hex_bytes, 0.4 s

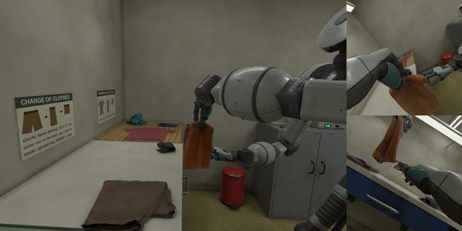R 178 441 1018, -81 58 -7, -58 -81 -5, 0, tips 84 118 98, 33 101 129, 7 105 137. L 125 170 856, -5 91 42, 9 42 -90, 2, tips 21 -42 154, 31 -64 155, 6 -64 155. Base. Camera 1291, 0 16 99, 100 -2 0

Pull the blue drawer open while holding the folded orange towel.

921622A4662E72388AFFF800800800800800800800800800800800800800800800FFF800800800800800800800800800800800800
